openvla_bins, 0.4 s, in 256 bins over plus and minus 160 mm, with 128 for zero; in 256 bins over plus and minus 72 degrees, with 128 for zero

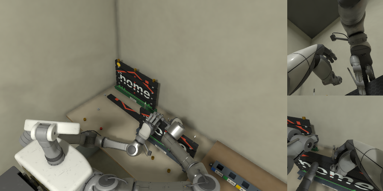R 155 198 1310, -40 40 82, 67 -49 56, 14, tips 16 35 134, 28 65 136, 7 65 135, -11 47 60. L 96 148 1241, 67 -48 56, -4 73 68, 61, tips 12 -12 134, 24 -90 136, 7 -87 134, -11 -89 131. Base. Camera 1270, 4 -73 -68

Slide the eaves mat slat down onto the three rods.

128 128 128 128 128 128 0 128 128 128 128 128 128 128 128 128 128 128 128 128 128 128 128 128 128 175 126 143 127 122 113 126 128 155 90 129 162 82 128 128 128
